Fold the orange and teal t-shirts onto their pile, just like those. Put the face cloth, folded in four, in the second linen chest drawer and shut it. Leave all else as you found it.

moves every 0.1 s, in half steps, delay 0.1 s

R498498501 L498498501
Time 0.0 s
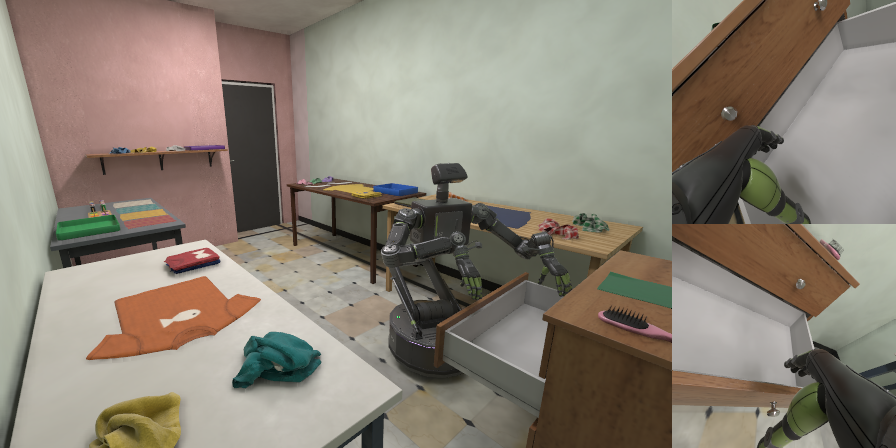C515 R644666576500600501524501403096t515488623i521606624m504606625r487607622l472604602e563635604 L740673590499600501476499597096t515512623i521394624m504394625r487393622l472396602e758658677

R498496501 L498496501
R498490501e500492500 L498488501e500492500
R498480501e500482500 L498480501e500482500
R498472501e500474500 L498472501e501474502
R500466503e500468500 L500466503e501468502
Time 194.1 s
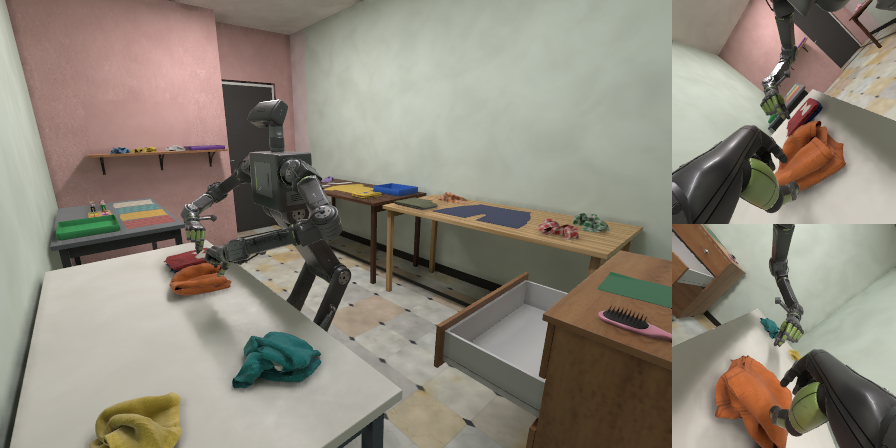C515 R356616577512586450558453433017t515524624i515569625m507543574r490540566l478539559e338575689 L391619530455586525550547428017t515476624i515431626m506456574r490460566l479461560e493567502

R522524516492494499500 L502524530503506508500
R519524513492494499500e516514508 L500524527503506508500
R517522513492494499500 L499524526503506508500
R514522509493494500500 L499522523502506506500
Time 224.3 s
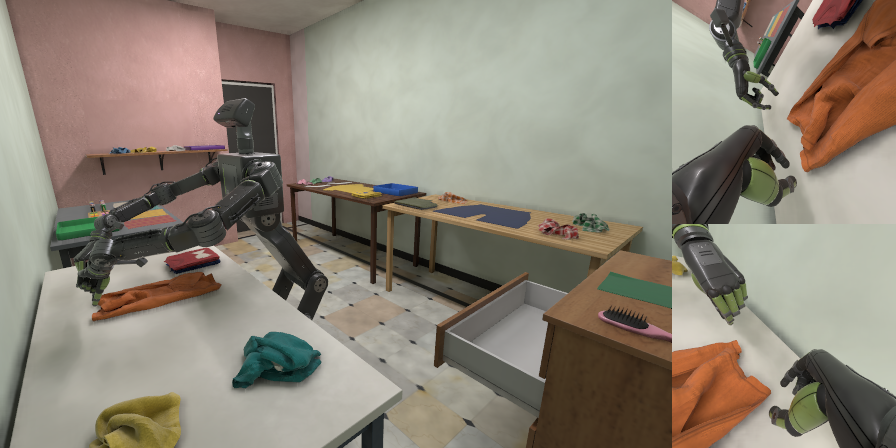C515 R277625529526595480459493409017t515524624i515570625m507543574r490540566l478539559e297565631 L306626487470594484564507423004t515467624i516440625m506456575r490460566l478461560e406565483

R509510491500526483500 L493510510498502501500
R508512494498524487500 L494508509498502501500
R511514495497520492500 L497512510
R511514495496516495500 L497512510
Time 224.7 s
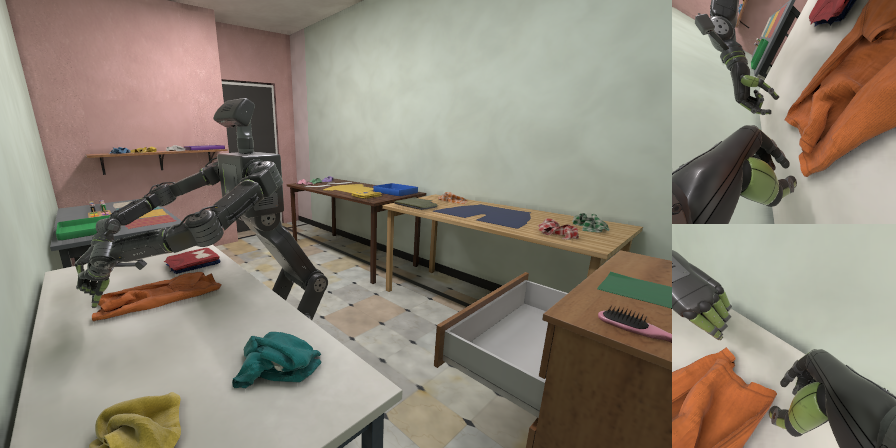C515 R278628527534591475441500419017t515524624i515570625m507543574r490540566l478539559e298565630 L304628489470594483562506422004t515467624i516440625m506456575r490460566l478461560e404565485

R508514494496516495500e502506493 L496512508
R508514494495516496500e502506493 L496514508
R508514494495514496500 L498514507
R509516496496512495500 L499514506
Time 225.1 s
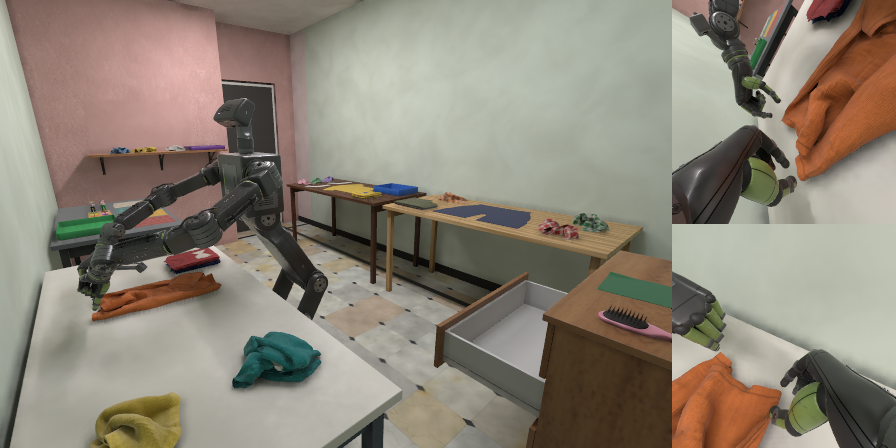C515 R280632525533589468432500427017t515524624i515570625m507543574r490540566l478539559e298567630 L303632490469594483562506422004t515467624i516440625m506456575r490460566l478461560e402567487

R508516497495512496500 L499514506
R509514499495512496500 L499512506
R509514499496512495500 L498512504
R507514500498512497500 L501512504
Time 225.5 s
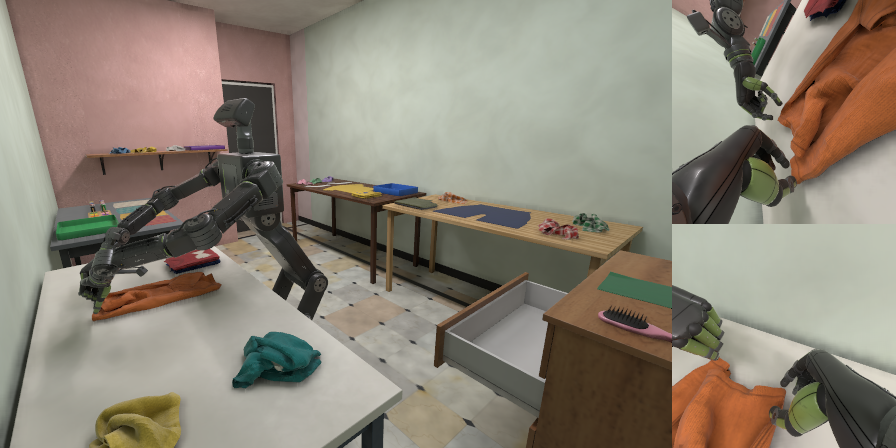C515 R281635523533586462426500433017t515524624i515570625m507543574r490540566l478539559e300570630 L302635491469594483562506422004t515467624i516440625m506456575r490460566l478461560e401569489

R504512499496510498500 L502512503
R504508499497506500500 L502508503
R503502500500504500500
hold
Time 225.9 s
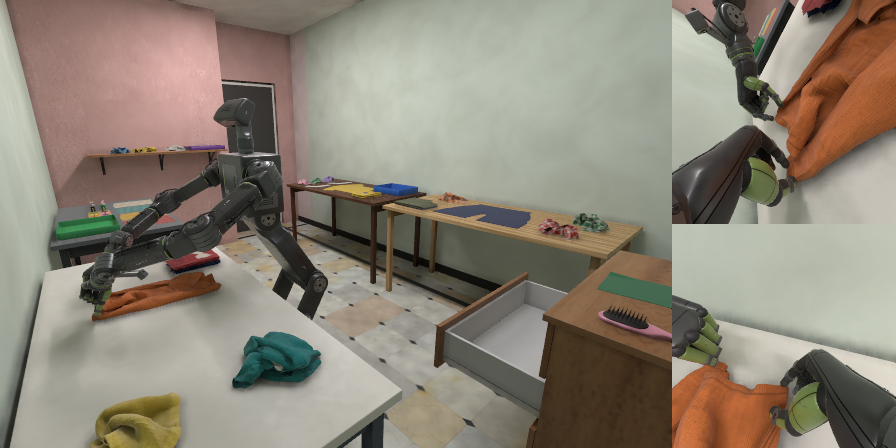C515 R282638523533585458421500438017t515524624i515570625m507543574r490540566l478539559e302574630 L302638491470594483562506422004t515467624i516440625m506456575r490460566l478461560e400571490

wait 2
R503498500
R504502502 L503502500
R506510505 L504510499
R509518509 L507516500
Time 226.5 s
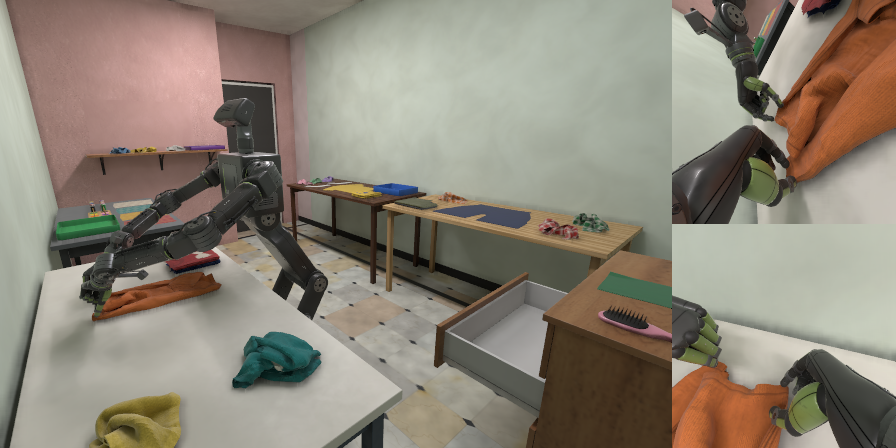C515 R282639523532585458421500439017t515524624i515570625m507543574r490540566l478539559e302575630 L302639491469594483562506422004t515467624i516440625m506456575r490460566l478461560e400571490

R510520510 L509518499
R510516507 L507516500
R505508504 L504510502
R504508502 L503504500
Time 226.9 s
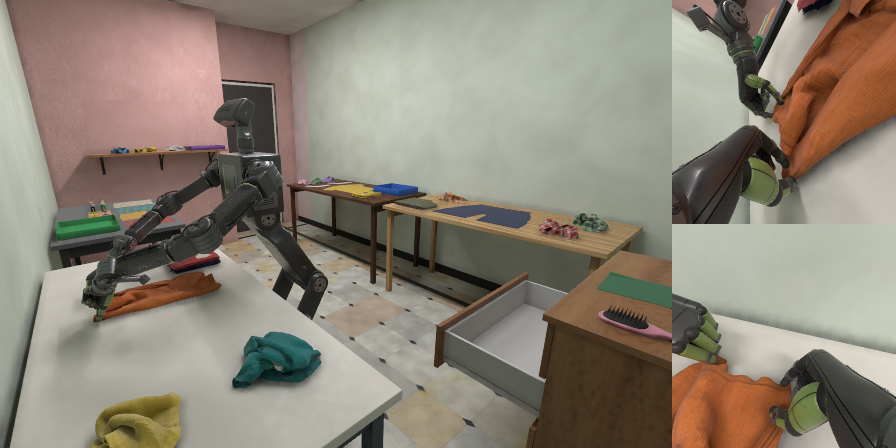C515 R283643524532585458420500439017t516524624i515570625m507543574r490540566l478539559e303577631 L303643491469594483562506422004t515467624i516440625m506456575r490460566l478461560e400573491

L503506500
R504506502 Li500499501
Rt498499500
Lt500497500i500502500
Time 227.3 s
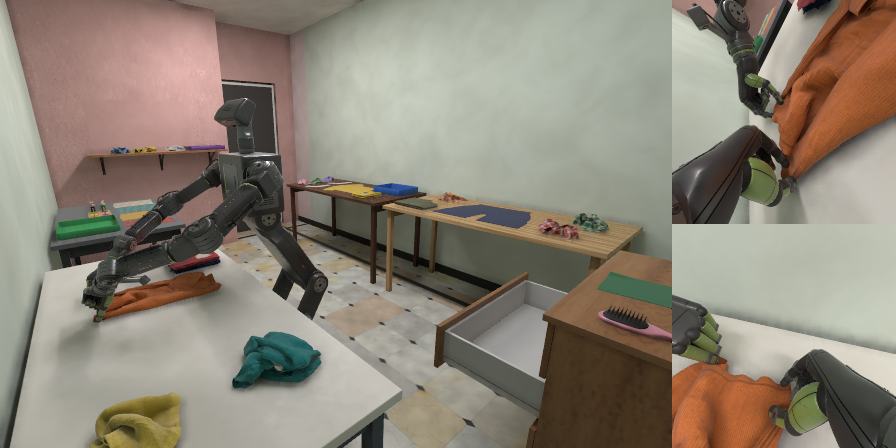C515 R283643524532585458420500439017t516525624i515570625m507543574r490540566l478539559e303577630 L303643491469594483562506422004t515467624i516440625m506456575r490460566l478461560e399573492

Lt500492498i501506498m500500497r500500498l500500498
Rt497499500 Lr500500497l501500497
Lt500496499i500503499m500500497r500500497
Lt501500500i500500501m500500497r500500497l501500497
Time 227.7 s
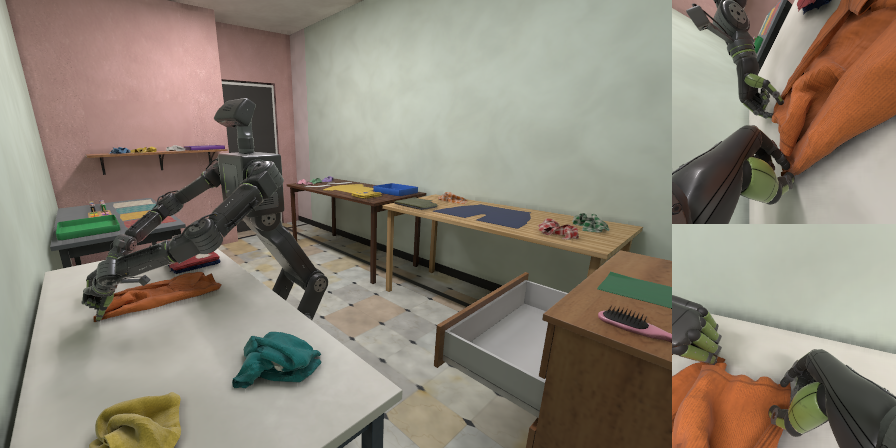C515 R283643524532585458420500439017t516524624i515569625m507543574r490540566l478539559e303577630 L302643491469594483562507422000t515462623i516443624m506456572r490460564l479461558e399573492

Lt501502501i500499501m500500497r500499498l500499498
Ri499499501 Lm500500499l500499499
Lr500499501l500500501
Rt496499500 Lm500500502
Rt498504501i500493500 Lr500500502l500501502
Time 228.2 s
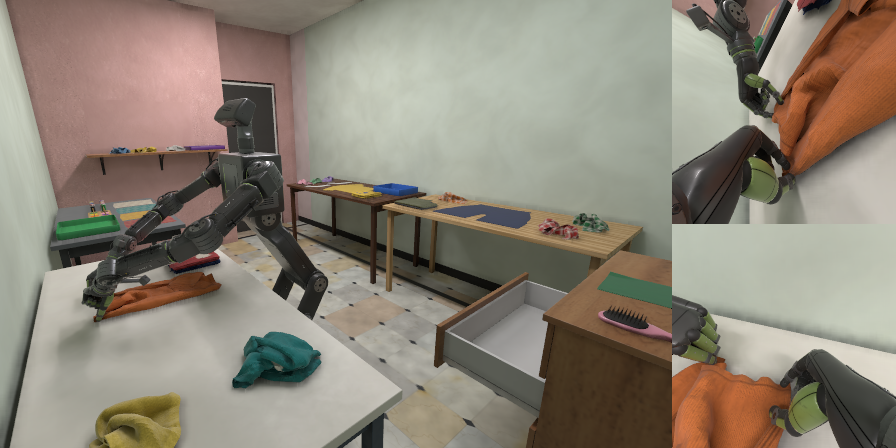C515 R283643524532585458420500439017t515524624i515569626m507543574r490540566l478539559e303577630 L303643491469593483562507422000t515464624i516443625m506456570r490459562l479460556e399573492

Rt500504500i501492499 Li500499500m500500502
R506506505t500506500i501491499
Rt500506500i501493500 Lr500500501
R505506504t499505500 Lm500500501l500500501
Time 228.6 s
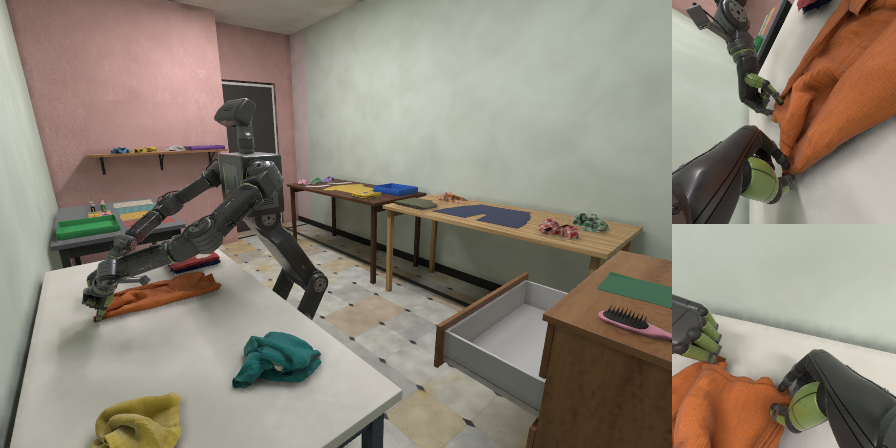C515 R284643525532585458420500439008t516529625i516560625m507543574r490540566l478539559e303577631 L303643491469594483562507422000t515464624i516443625m506456572r490459564l479461558e399573492

R505506504t499505500i501495500
Rt498506500i500494500
R505504504t498506500i500494500
R505504504t498506499i500493498
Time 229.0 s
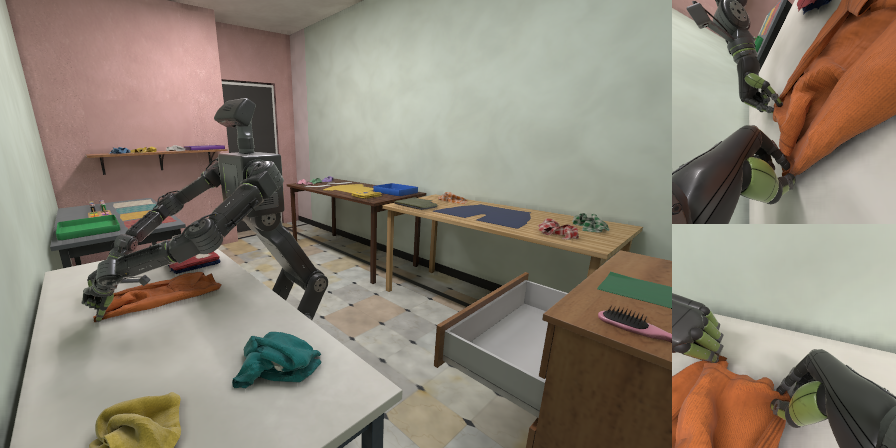C515 R284643525532585458421500439000t517534625i516555626m507543574r490540566l478539559e303577631 L303643491469594483562507422000t515464624i516443625m506456573r491459564l478461558e399573492

R504506505t498507499i501493498
R504506505t499505499i501496499
Rt500516494i503485494m500500499r500500499l500500499
Rt502530486i506471485m500500497r500500497l501500497
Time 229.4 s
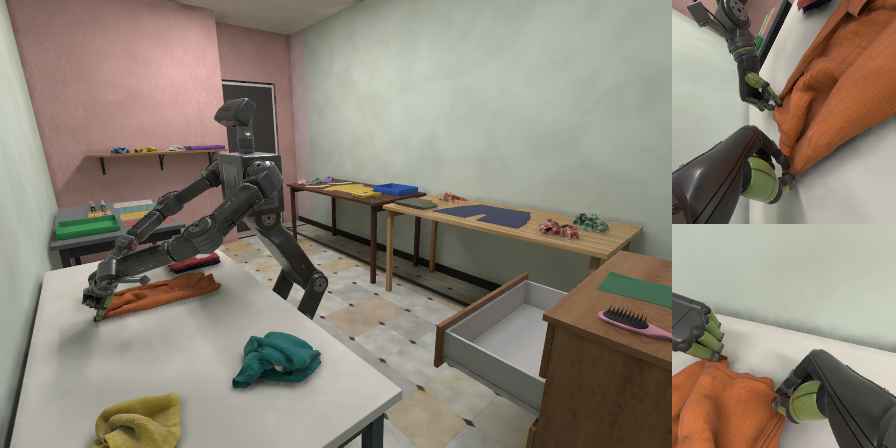C515 R285643525532585458421500439000t517537625i517553626m507543574r490540566l478539559e303577632 L303643491469594483562507422000t515464624i516443625m506456573r491459564l478461559e399573492

Rt504541477i508461475
R504504502t503543478i507461475m500500497r500500497l501501497
Rm500500497r500500497l501501497
Rt504541478m500500497r500500497
